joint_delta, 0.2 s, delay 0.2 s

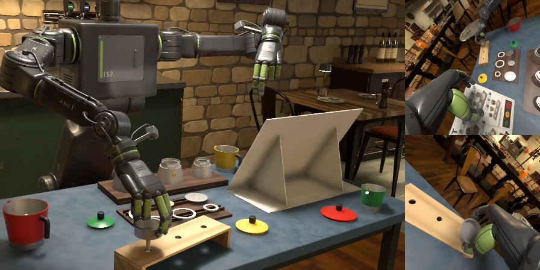R joints 85 36 -103 60 79 -37 24, 682 -256 109, 3 1 -100, 98 17 3, 58, tips 15 11 124, 24 84 126, 6 83 126, -10 40 63, -21 39 57. L joints 94 66 -73 104 104 -74 -10, 471 253 332, -1 0 -100, -64 77 1, 63, tips 15 -7 125, 24 -86 125, 7 -86 125, -10 -40 66, -22 -39 60. Torso joints 474. Base. Camera 1501 -795 567, -75 61 -26, 62 78 6

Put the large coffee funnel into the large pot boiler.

R519608517716523492387495t500504500i500499500m500499500r500500501l501500501 L500500500500500499500500t500500500i500499500m500500500r500500500l501500499 B500500500
